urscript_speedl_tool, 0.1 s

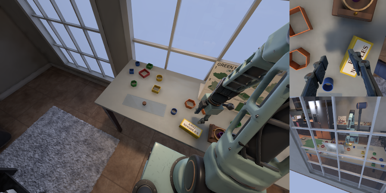R 339 614 274, 0 100 -1, -2 -1 -100, 57. Base. Camera 711, 0 82 57, 100 0 0

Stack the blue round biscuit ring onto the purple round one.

speedl(in_tool([-0.194, -0.130, 0.005, -0.01, 0.00, -0.34]), a=5)
rq_move(150)
set_base([0.000, 0.000, 0.00])
